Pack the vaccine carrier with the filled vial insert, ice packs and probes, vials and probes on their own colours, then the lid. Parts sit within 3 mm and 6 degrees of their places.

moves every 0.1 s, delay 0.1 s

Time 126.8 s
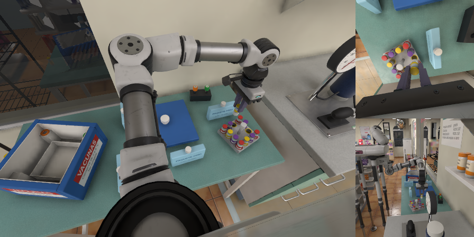C552 R566625355499600500470500595020e479555333 E484552

R504535500
R501527500
R500517500
R500508500
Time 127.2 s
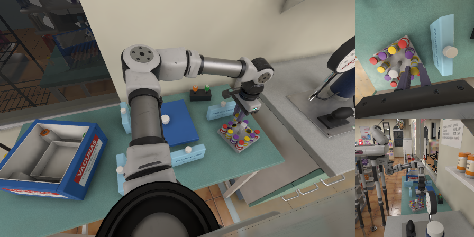C552 R567637355500600500470500595020e480561335 E484552

R499503500
R499501500
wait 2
R500500500
R500502500
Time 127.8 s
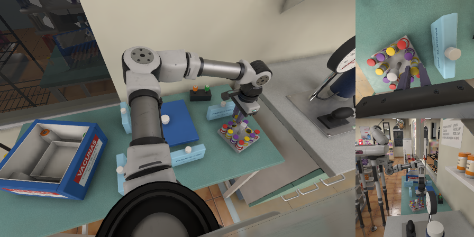C552 R567638355500600500470500595020e480562335 E484552

R499503500
R499505500
R500505500
R500505500
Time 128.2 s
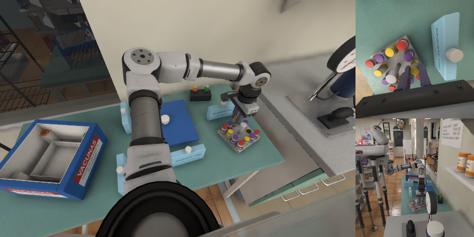C552 R567640355500600500470500595020e480563335 E484552

R500505500
R500506500
R500506500
R500506500
